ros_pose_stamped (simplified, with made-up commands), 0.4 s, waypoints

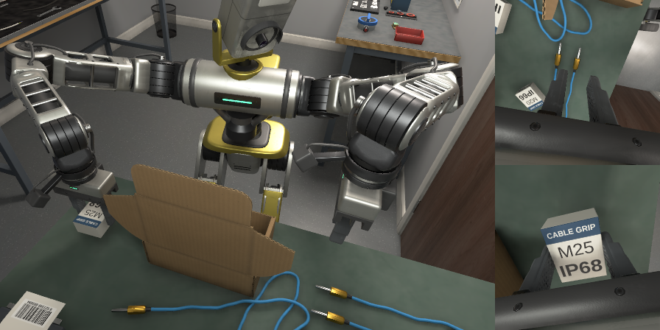R 434 -237 926, 0 0 -100, -11 -99 0, 55. L 487 231 1075, -1 -5 -100, -99 15 0, 26. Base. Camera 829 125 1495, -73 -9 -68, -16 99 4
right_pose: {position: {x: 0.4340, y: -0.2372, z: 0.9260}, orientation: {x: -0.999, y: 0.055, z: 0.000, w: 0.001}}
right_gripper: {position: 0.0550}
left_pose: {position: {x: 0.4867, y: 0.2315, z: 1.0748}, orientation: {x: 0.652, y: -0.758, z: 0.018, w: 0.022}}
left_gripper: {position: 0.0258}
base: {forward: 0.0000, left: 0.0000, turn_left: 0.000}

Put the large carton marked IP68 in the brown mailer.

right_pose: {position: {x: 0.4135, y: -0.1637, z: 0.9790}, orientation: {x: -0.998, y: 0.062, z: -0.001, w: 0.000}}
right_gripper: {position: 0.0528}
left_pose: {position: {x: 0.4867, y: 0.2314, z: 1.0748}, orientation: {x: 0.652, y: -0.758, z: 0.018, w: 0.022}}
